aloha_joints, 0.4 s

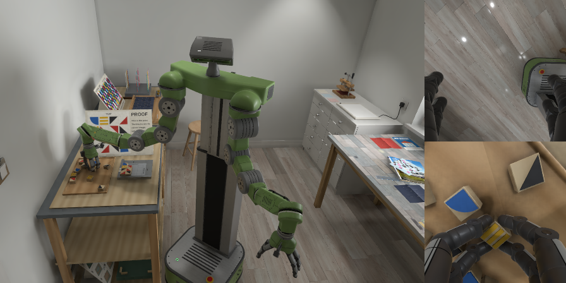R joints 67 14 37 49 137 124 -12, 274 -659 34, 0 0 -100, 14 99 0, 5, tips 19 -10 146, 18 11 146, -18 10 146, -18 -11 146. L joints 52 -12 75 50 118 150 157, 346 531 141, 0 0 -100, 0 -100 0, 126, tips 18 74 147, 18 -74 147, -18 -74 147, -18 74 147. Torso joints 727. Base. Camera 1140 673 1094, -74 -44 -50, -53 84 5
[0.900, -0.202, 1.308, 0.873, 2.067, 2.612, 2.738, 1.00, 0.018, 0.074, 0.147, 0.018, -0.074, 0.147, -0.018, -0.074, 0.147, -0.018, 0.074, 0.147, 1.175, 0.243, 0.643, 0.852, 2.392, 2.160, -0.214, 0.04, 0.019, -0.010, 0.146, 0.018, 0.011, 0.146, -0.018, 0.010, 0.146, -0.018, -0.011, 0.146, 0.727, 0.000, 0.000, 0.000]

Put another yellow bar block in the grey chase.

[0.900, -0.202, 1.308, 0.873, 2.068, 2.612, 2.738, 1.00, 0.018, 0.074, 0.147, 0.018, -0.074, 0.147, -0.018, -0.074, 0.147, -0.018, 0.074, 0.147, 1.176, 0.202, 0.742, 0.867, 2.316, 2.280, -0.290, 0.00, 0.019, -0.002, 0.142, 0.018, -0.002, 0.140, -0.018, -0.003, 0.140, -0.018, 0.002, 0.140, 0.727, 0.000, 0.000, 0.000]
